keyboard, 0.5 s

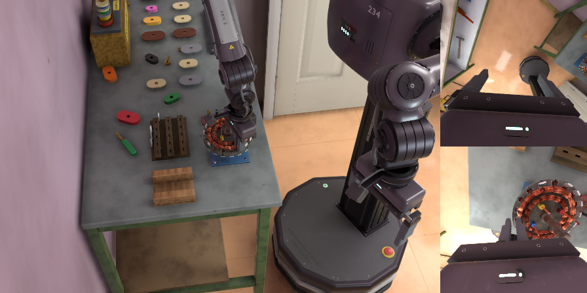R 27 1166 991, 0 100 0, -44 0 90, 10. L 259 801 513, 0 100 0, -53 0 85, 110. Base. Camera 1269, -2 76 65, 100 3 0

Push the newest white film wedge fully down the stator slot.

R> d2 r5 s7
